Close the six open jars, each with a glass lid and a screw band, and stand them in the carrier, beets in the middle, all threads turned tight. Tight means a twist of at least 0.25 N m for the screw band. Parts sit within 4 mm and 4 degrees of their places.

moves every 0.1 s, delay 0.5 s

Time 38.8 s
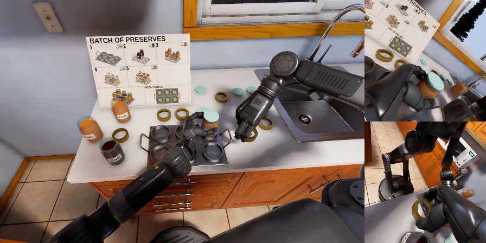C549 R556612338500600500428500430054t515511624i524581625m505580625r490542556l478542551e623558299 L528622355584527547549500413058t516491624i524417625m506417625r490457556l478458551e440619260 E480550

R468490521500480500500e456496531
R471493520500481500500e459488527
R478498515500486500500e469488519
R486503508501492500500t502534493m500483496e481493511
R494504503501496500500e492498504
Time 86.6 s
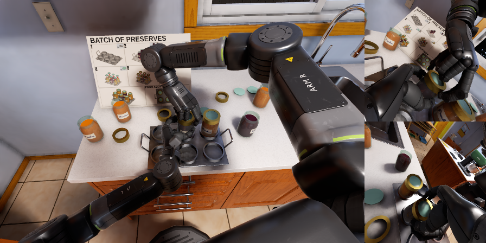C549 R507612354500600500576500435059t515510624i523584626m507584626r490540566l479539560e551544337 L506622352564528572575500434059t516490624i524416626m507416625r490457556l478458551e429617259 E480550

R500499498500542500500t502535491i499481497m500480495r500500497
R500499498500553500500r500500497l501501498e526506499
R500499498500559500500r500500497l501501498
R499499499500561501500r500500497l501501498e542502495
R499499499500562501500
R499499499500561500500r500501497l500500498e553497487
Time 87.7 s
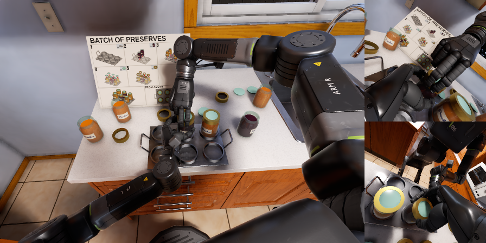C549 R507612354500600500462500407054t516513624i525582625m507582625r490540559l479541554e576547335 L505622352564528572575500434059t516490624i524416626m507416625r490457556l478458551e428617259 E480550

R498499500500540500500
R498499500500534500500r499501499
R499499500501532500500
R499499500500531500500e501484496
R499499499500530500500e503498498
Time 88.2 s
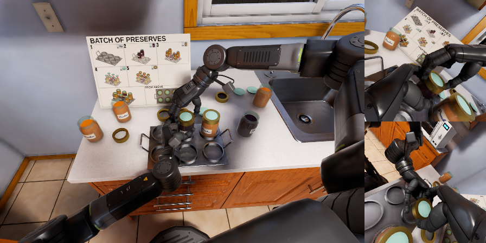C549 R507612353500600500402500480054t516513624i525582625m507582625r490541557l478541551e595541326 L505622352564528572575500434059t515490624i524416625m507416625r490457556l478458551e428617259 E480550

R499499499500529500500e507512499
R499499500500530500500t504536491i497483498r500501500e506521501 L500499499501499500500
R499499500500536500500e502529504
R499499500501545500500e494531509
R499499500501553500500 L499499499500500500500
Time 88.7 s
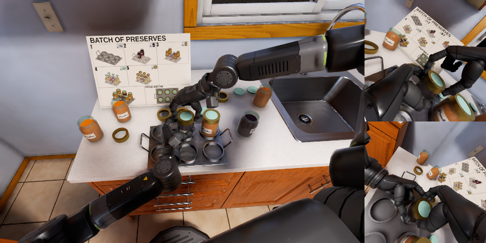C549 R507612353500600500407501536054t515512624i525581625m507582625r490542556l478542551e597532323 L505622352564528572575500434059t515490624i524416625m507416625r490457556l478458551e428617260 E480550

R499499500500558500500
R499499500500560500500 L499499499
R499499500500562500500e444502522
R499499500501562499500e442499519 Le500499502
R499499500500562499500e442494514
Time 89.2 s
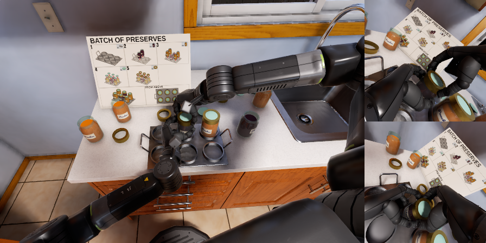C549 R506613353500600500445500583055t516512624i524582625m507582625r490543556l478542551e595545327 L505622352563527573575500434059t515490624i524416625m507416625r490457556l478458551e429617259 E480550

R499498500500557499500e449485509
R500499499499548499500e458477504
R500498498499539499500e467475501
R500499498500529499500e475482499
R501499498500520499500t513534492
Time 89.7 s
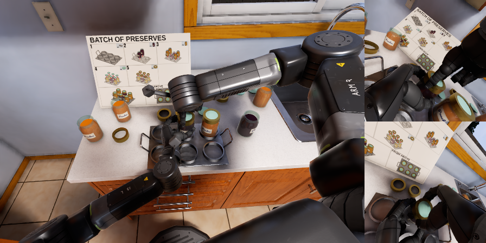C549 R506612353499600500542500591054t516512624i523581625m507582625r490543556l478542551e570546336 L505622352563527572575500434059t515490624i524416625m507416625r490457556l478458551e429617260 E480550

R501499498t517532493i497485498 Lt506465493
Rt519531494i497486498m497480495
Rt520531494i496487498
Rt520530494i496488498m496481496
Rt514525496i497490499m498485497 Lt506471495i498515498m498516496
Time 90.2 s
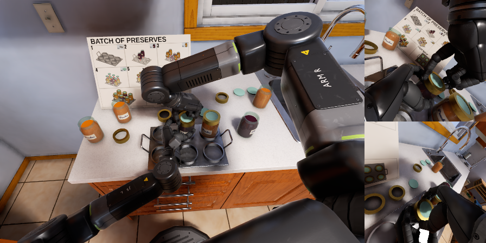C549 R506613354500600501590500545053t505514623i525580625m509584625r490543556l478542551e555538337 L506622352565527571574500433058t513490624i524416625m507416626r490457556l478458551e428617260 E480550

Rt504510500i499496500m499494500 L499500500t502489500i499506500m499506499
R501498498t497500500i501500500m501500500e499494499 Lt500501500i500499500m500499500
Rt497499500i500501500m500501500 Lt500501500
R500497498i500502500m500502500 L499500499t500501500i500498500m500498500
R500491498t499499499i500503500m500502500e499490498 L495497493t500501500i500497500m500497500
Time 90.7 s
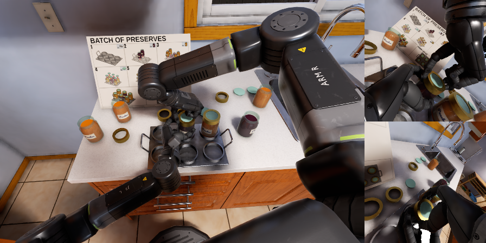C549 R506612354500600501591500541054t510513624i525580625m508583625r490543556l478542551e555538337 L506622352565527571574500432058t513490624i524416625m508416626r490457556l478458551e428616260 E480550

R500483499t500496499i500505500m500505500r500500501l500500501e501485497 L489494486t500504500i500495500m500495500r500501501l500500501
R501481505500498500500t504490500i499510500m499510500r500497503l500498504e504486497 L482490478500500501500t501509500i500489500m500491500r500502504l500501503
R503485513500495500500t507486501i498513500m498514500r500498506l500499503 L477487474499500501500t501513500i499486500m499487499l501503504
R507497528500491500500t506485501i498515500m498516500r500500504l501498505 L479482479495501504500i499491500m499490499r500501506l500501504
R510508541500488500500t504491500m499511499r500500503l501500503 L483477489491501508500t501505500i499498499m499496499l500501502e481485509
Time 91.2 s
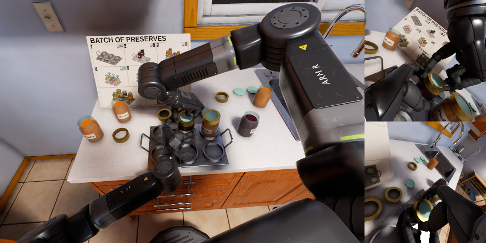C549 R507612353500600500592500539059t507510624i526582626m509585626r490543556l478542551e554535336 L505622352564527572575500434064t513493624i524414625m507414626r490457556l478458551e428617259 E480550

R515519548500486500500m499504500r500500502l500500503 L482477503488502512500i500502500r500500502l500500502e483477522
R520525548500485500500m500498499r500500502l500500502 L476482513486502513500m500501500r500500502e481471526
R528530541501485500500r500500502 L470486519485503514500r500500502l501500502
R534532531501485500500m500498500r500500502l501500501 L467487520485503514500
R535533518501485500500r500500502l501500501 L466489520485502515500t500499500r500500502l500500502
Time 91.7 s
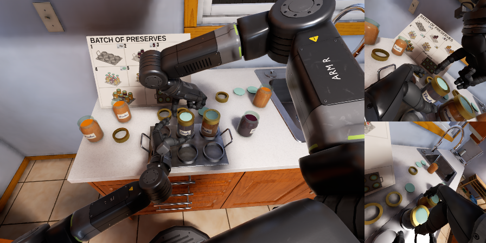C549 R509607362500600500588500547094t513493624i524600626m507603626r490541561l478540555e558532336 L497616343563533571575500434091t514506624i524399626m507400625r490459561l478460555e418615256 E480550

R530531509501486501500 L466492520485502515500l500500502
R521527503501489501500r500499501l500499501 L466492521485502515500r500501501e488465520
R511519501501493500500r500499501 L466492521485502514500e490465519
R502510499500496500500 L466492521486502514500e494467518
L465493521486502515500e497469518
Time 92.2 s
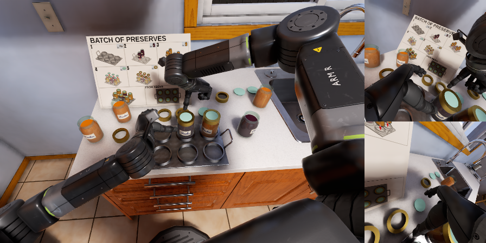C549 R519619380500600499576500565096t514491624i524602626m507603625r490541564l478540558e566538336 L485611348556559559572500431091t515507624i524401625m506401625r490459564l479461557e410603265 E480550

L466493521486502515500
L467494521486502515500
L468494521486503515500
L467496521486503516500
L468498521487502515500
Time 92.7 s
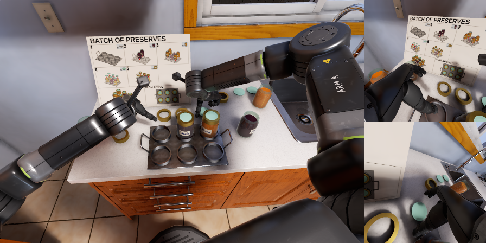C549 R528631383500600500564500577096t514491624i524602626m507603626r490540566l478539559e574543335 L467608358539583539570500429089t515506624i524401625m506401625r490460566l478461559e405587275 E480550

L469501519488502515500
L476504514491501512500
L485506508495501508500
L493505503498500504500
hold
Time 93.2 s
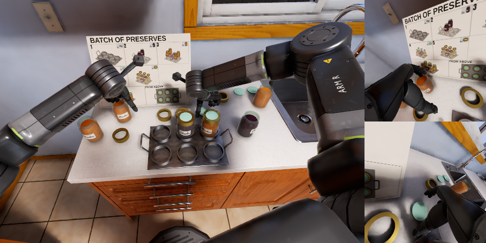C549 R528631383499600500564500577096t514491624i524602626m507603626r490540566l478539559e574543335 L449606369514598512566500425089t515506624i524401625m506401625r490460566l478461559e409571285 E480550

L499499498500500500500
hold
hold
L499508500t500494500i500505500m500506500
L498516500t500488500i500510500m500511500
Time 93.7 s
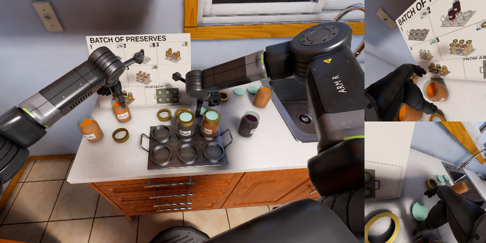C549 R528631383499600500564500577096t514491624i524602626m507603626r490540566l478539559e574543334 L440609374500600500565500424089t515506624i524401625m506401625r490460566l478461559e413568288 E480550

L498519499t500487500i500511500m500512500e502506500
L499513499t500488500i500511500m500512500
L499507498t500488500i500511500m500512500
Lt500488500i500511500m500512500
Lt500499500i500511500m500510500
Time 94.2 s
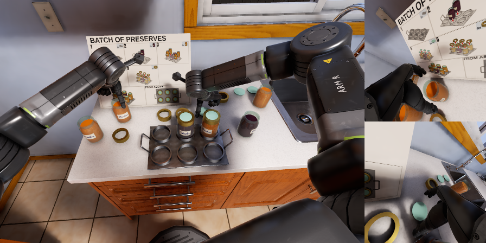C549 R528631383499600500564500577096t514491624i524602626m507603626r490540566l478539559e575543334 L439611375500600500565500424083t515502624i524404626m506404625r490460566l478461559e413569288 E480550

Lt500493499i500502499m500502499
Lt501479497i499507499m500507498r500500497l501500498
L500498498t502464492i498511498m499511496
L499491499t503466492i498513498m499514496r500500497l501500497
L501484499500501500500t503465491i498518497m500518495r500500497
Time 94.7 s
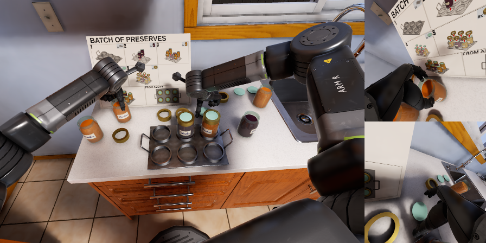C549 R528631383499600500564500577096t514491624i524602626m507603626r490540566l478539559e575543334 L439616375500600500565500424051t515487625i524420626m506420626r490460566l478461559e413570287 E480550

L509479494500504500500m500519495r500500497l500500498
L521478487500507500500r500500497l500500498
L534481479500511500500r500500497l500499498
L543484475500514500500
L548488472500516500500t502465490r500499498l500499498e502500501
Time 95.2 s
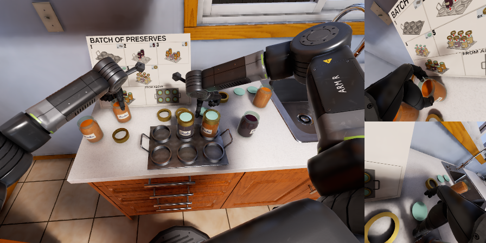C549 R528631383499600500564500577096t514491624i524602626m507603626r490540566l478539559e575543334 L439615375500600500565500424049t515485624i524420625m505421625r490460563l479461557e413569287 E480550

L549490472500516500500e504499502
L550492472500516499500e508500504
L548494472500516499500r499499499l500499498e509501504
L543497475500516500500
L536500478500515500500
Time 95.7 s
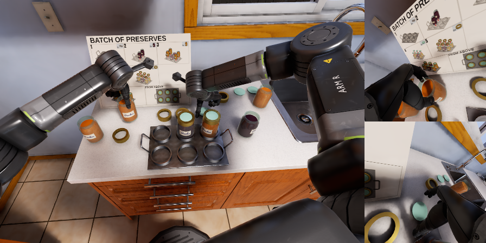C549 R528631383499600500564500577096t514491624i524602626m507603626r490540566l478539559e575543334 L454607367500600500552500414049t515485625i524421625m505421625r490460559l479460554e413568287 E480550

L524504485500511500500r500499499
L513505491500507499500
L505503496
hold
hold
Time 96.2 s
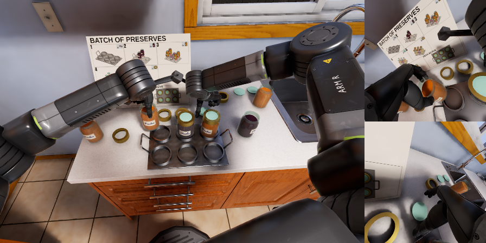C549 R528631383499600500564500577096t514491624i524602626m507603626r490540566l478539559e574543334 L477605355500600501526501404048t515485624i524421625m505421625r490459557l478458551e416569289 E480550

hold
L500500498499500500500
L500502498499500501500
L499505498
L499507498
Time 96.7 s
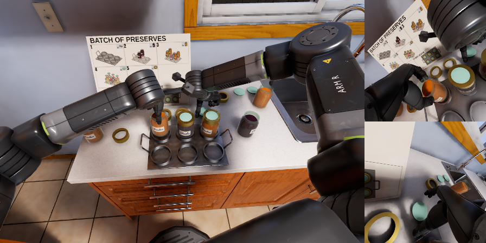C549 R528631383500600500564500577096t514491624i524602626m507603626r490540566l478539559e574543334 L482607352501600500518500402048t515485624i524421625m505421625r490458556l478458551e417571289 E480550

L499510498
L499512498
L499511499
L499509499
hold
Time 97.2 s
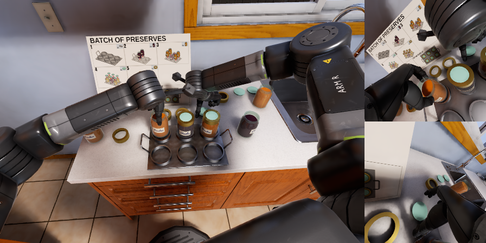C549 R528631383499600500564500577096t514491624i524602626m507603626r490540566l478539559e574543334 L482609351500600499518499402048t515485624i524421625m505421625r490458556l478458551e417572289 E480550

hold
hold
hold
R499505499500500499500t501506501i500496500m500495500 L499501499t500482497i499509499m501509498
R499511498t501512501i500491500m500489500e499512501 L499500499t500499500i500499500m500500501
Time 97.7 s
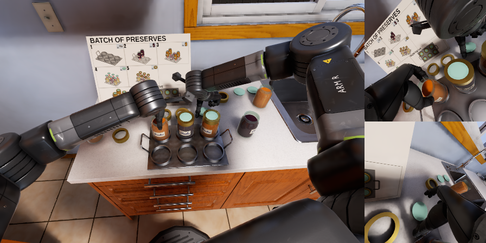C549 R528631383499600500564500577096t514491624i524602626m507603626r490540566l478539559e574543334 L482615351500600499518499402048t515485624i524421625m505421625r490458556l478458551e418575288 E480550

R500514498t500512500i500490500m500489500e501516501 Lt500501500m500499500
R500510499t500509499i500490499m500488499e502516500 L499500499500500499500t500501500i500498500m500498500
R500505499t500509500i500490500m500488500 L499501499501500497500t500501500i500498500m500498500e494500497
Rt500512500i500489500m500488500 L498502498501501494500t500501500i500497500m500497500
Rt500512500i500488500m500488500 L497501498502502489500t500508500i500492500m500492500r500500503l500501503
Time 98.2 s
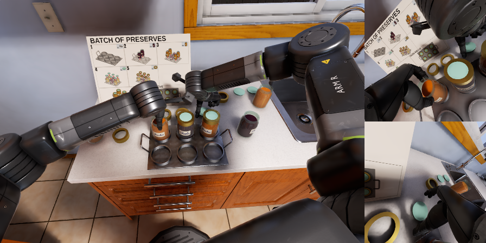C549 R528633383500600500564500577085t515497625i524597626m507598626r490540566l478539559e573545335 L482615352500600500518500402050t515487624i524421625m506421625r490458556l478458551e417575288 E480550

Rt500510500i500489500m500490500 L496503498503502484500t501513499i500487500m500487500r500501504
Rt500498500i500495500m500501500 L496503498503503481500t500514500i500484500m501484500r500503505l501502506
R500499499t500506499i500498499m500497499 L496503498503503480500i500491500m501490500r500501505l500501504
R499492499t501520497i499492499m499492498r500500497l501501498 L496503498503503480500t500503500m500496499r500500504l500500503
R497483498t503533493i499486498m499485496 L496502499503503481500r500499503l500500502
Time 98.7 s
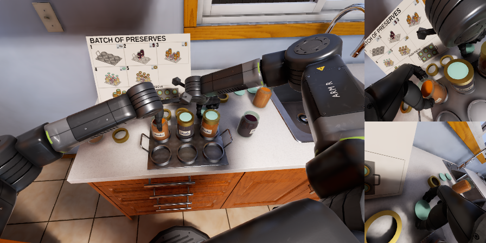C549 R528636383500600500564500577053t515512625i524580626m507580625r490540566l478539559e574549335 L482616352507600501517499401059t515491625i524416626m506416626r490458557l478459551e414576286 E480550

R486474497501499500500t503534492i498484497m499484495r500500497l501500497 L496502498502503481500r500500502
R474470494501498500500t503535491i498480496m500481495r500500497l500500498 L496503498502503481500r500500502l501500501
R459468492500497500500r500500497l500500498 L496504498502503480500l501500501
R452470490500496500500r500500497l500500498e468487505 L496504499502503480500r500500501e490511481
R448471486500495500500r500500497l501501498e465485504 L496504499501503480500
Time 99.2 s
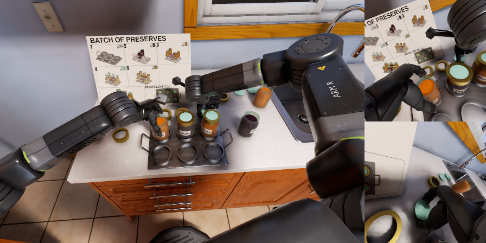C549 R528633383500600500564500577049t515514624i524578626m506578625r490540564l479540558e575547335 L482618351539592504512500401086t515504624i524403626m506402625r490459564l478460557e404586275 E480550

R451473480500496500500 L496504499501502481500l500501501
R455473472500496500500i498482496r500501497l500501498 L498504498501502480500
R459473466500496500500 L498505498501503480500
R464474460500495500500e473481497 L498504499501503481500
R467477457500495500500t502534491m500483495r500501499l500501498e474480496 L498504500501503481500
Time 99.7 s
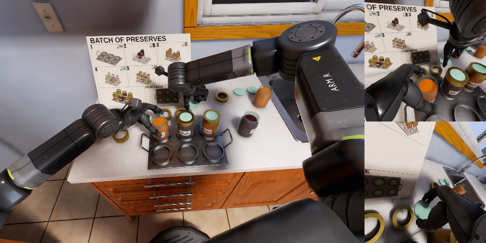C549 R509620379500600500560500580048t515514624i524577626m506577625r490540560l479540554e564541336 L481619351567574504506500400086t515504624i524403626m506402625r490460566l479460559e399592265 E480550

R473483459500496500500e478485496 L498504499500502481500
R477488464499496500500e480493497 L499505499500502481500
R485496475499497500500r499501499e485498498 L500504499500502485500
R492502485e490501499 L500503499500502490500
R497504493500499500500 L501501499500501495500
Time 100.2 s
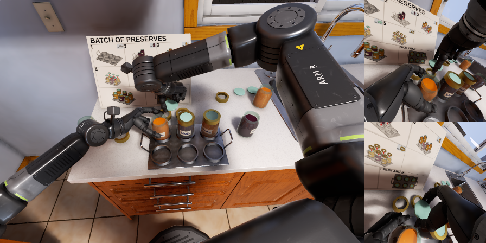C549 R491608365500600501554499584048t515514625i524577625m506577625r490541557l478541552e553536336 L481621351586552501502500400086t515504624i524403626m506402625r490460566l479461560e398596260 E480550

hold
hold
hold
R501499499 L500499499
hold
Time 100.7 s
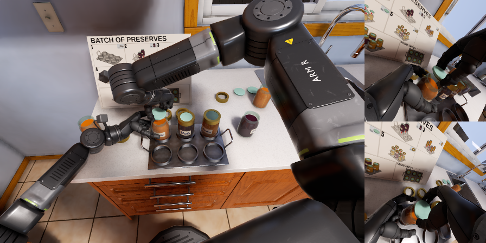C549 R482606352501600500550499587048t515514624i524577625m507577625r490542556l478542551e544532335 L481622351596528498499499400086t515504624i524403626m506402625r490460566l479461560e406608255 E480550

R502500499
hold
R502499500
hold
hold
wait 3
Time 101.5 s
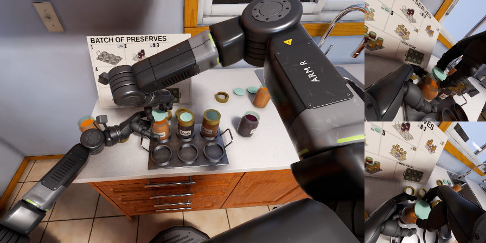C549 R483606351501600500550499587048t515514624i524577625m507577625r490542556l478542551e544532335 L481622351596528498498499400086t515504624i524403626m506402625r490460566l479461560e406608255 E480550

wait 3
R501502498
R501506498500500501500
R501509498
R501509499
R501508499
R501506499
R500504499
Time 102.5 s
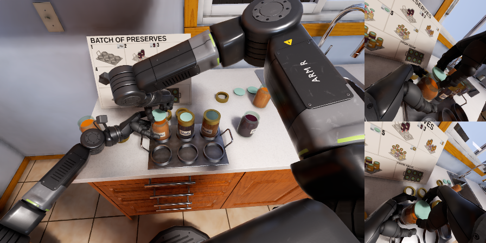C549 R483607351500600500550500587048t515514624i524577625m507577625r490542556l478542551e544533335 L481622351596528498498499400086t515504624i524403626m506402625r490460566l479461560e406608255 E480550

R500502499
R500501499
hold
hold
Rt501517498i499491499m500491498 L501499500t500494500i500504499m501506500
